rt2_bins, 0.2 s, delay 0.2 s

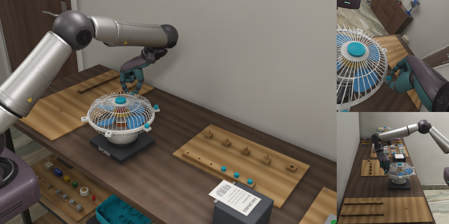R 599 17 152, -1 2 -100, -45 89 2, 8, tips 16 31 124, 16 64 126, 7 44 70, -10 40 61, -22 40 56. Base. Camera -213 -782 751, 68 52 -52, 63 -78 3

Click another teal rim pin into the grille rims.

0 128 128 129 130 129 128 235 128 128 128 128 128 128 128 129 129 128 128 128 128 128 128 128 128 128
